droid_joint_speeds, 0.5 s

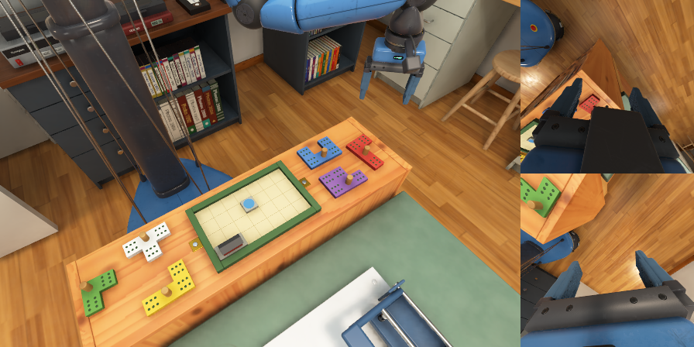R joints 18 21 89 0 -110 109, 537 -363 82, 1 0 -100, 80 -60 1, 94. L joints 36 25 83 1 -106 95, 492 513 81, 4 1 -100, 75 66 4, 85. Torso joints 790. Base. Camera 807 -5 530, -51 28 -81, 53 84 -5

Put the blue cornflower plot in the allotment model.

[0.23, 0.00, -0.01, -0.01, 0.01, 0.01, 0.00, -0.21, -0.21, 0.31, 0.03, 0.06, -1.23, 0.35, 0.000, 0.000, 0.000, 0.000]
